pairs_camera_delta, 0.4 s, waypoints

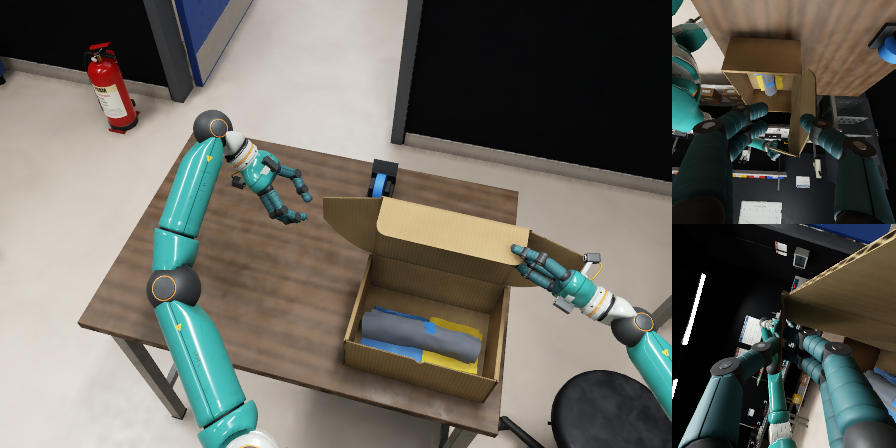R 342 54 1018, -80 -55 24, 8 29 95, 0, tips 0 -11 146, 12 6 146, -12 3 144. L -71 -37 1107, 67 59 46, 28 -77 58, 35, tips 0 27 145, 12 -25 147, -12 -26 147. Base. Camera 1184, 1 -60 -80

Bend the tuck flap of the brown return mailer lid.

R: position x=+3 y=+2 z=+14 rotation rx=+9.6 ry=+2.0 rz=-1.4 thumb thumb_x=+0 thumb_y=+15 thumb_z=-7 index index_x=+0 index_y=-3 index_z=-2 middle middle_x=+0 middle_y=-7 middle_z=-3 | L: position x=+0 y=+0 z=+1 grip=-1 thumb thumb_x=+0 thumb_y=+0 thumb_z=+0 index index_x=+0 index_y=+1 index_z=-1 middle middle_x=+0 middle_y=+0 middle_z=+0 | base forward=+0 left=+0 turn_left=+0.0
